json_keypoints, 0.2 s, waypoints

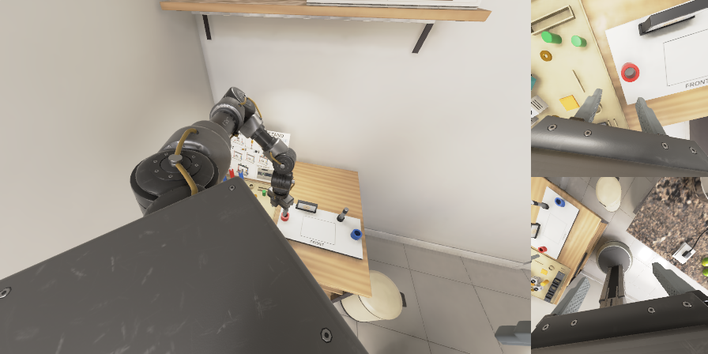R 352 -160 536, 0 0 -100, 0 -100 0, 110. L 375 397 125, 0 0 -100, 21 -98 0, 60. Base. Head 58 49. Camera 92 66 835, 35 56 -75, 85 -53 0
{"right": {"points": [351.8, -160.6, 656.0, 351.7, -95.4, 536.1, 351.7, -225.4, 535.9]}, "left": {"points": [374.3, 397.3, 244.6, 383.0, 358.1, 124.8, 366.4, 436.1, 124.5]}, "base": [0.0, 0.0, 0.000], "head": [1.008, 0.848]}

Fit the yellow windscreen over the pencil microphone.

{"right": {"points": [351.7, -160.6, 656.0, 351.6, -95.5, 536.0, 351.7, -225.5, 535.9]}, "left": {"points": [325.3, 428.0, 238.5, 333.7, 388.6, 118.7, 317.1, 466.6, 118.4]}, "base": [-0.1, 0.0, 0.000], "head": [1.006, 0.849]}
